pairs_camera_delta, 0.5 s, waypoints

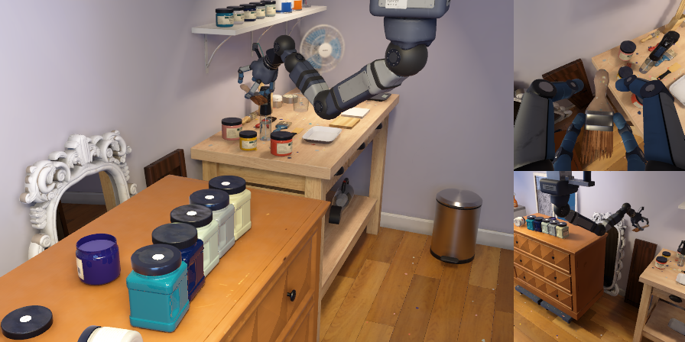R -20 -306 2104, -44 42 80, 85 48 22, 70, tips 0 -43 146, 43 0 147, 0 43 147, -44 0 147. Base. Camera 775, 0 -94 -35

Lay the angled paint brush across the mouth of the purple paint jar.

position x=+0 y=+0 z=+0 rotation rx=-0.1 ry=-0.1 rz=+0.0 grip=-15 thumb thumb_x=+0 thumb_y=-1 thumb_z=+0 index index_x=+1 index_y=+0 index_z=+0 middle middle_x=-5 middle_y=-7 middle_z=-2 ring ring_x=+8 ring_y=+4 ring_z=-2 | base forward=-6 left=+0 turn_left=+0.3
